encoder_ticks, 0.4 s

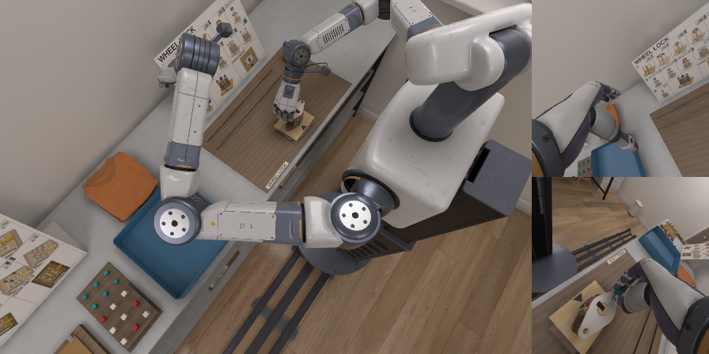R joints 75 46 -97 109 106 -53 -58, 409 -88 958, -1 0 -100, -33 95 0, 8, tips 15 34 124, 21 57 126, 4 59 125, -12 52 122, -27 55 109. L joints 87 37 -62 104 60 -99 57, 586 144 1243, 0 0 -100, -100 0 0, 96, tips 15 12 123, 21 -106 124, 4 -106 125, -13 -107 122, -28 -104 102. Torso joints 797. Base. Camera 126 401 1880, 22 -25 -94, -81 -59 -3
2900,2571,948,3285,3254,1441,1392,8,15,34,124,21,57,126,4,59,125,-12,52,122,-27,55,109,3040,2468,1348,3227,2733,927,2691,96,15,12,123,21,-106,124,4,-106,125,-13,-107,122,-28,-104,102,797,0,0,2048

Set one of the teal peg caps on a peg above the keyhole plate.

2900,2571,948,3285,3253,1441,1393,16,15,30,124,21,61,126,4,63,125,-12,57,122,-27,60,109,3040,2468,1348,3227,2733,927,2691,96,15,12,123,21,-106,124,4,-106,125,-13,-107,122,-28,-104,102,797,0,0,2048
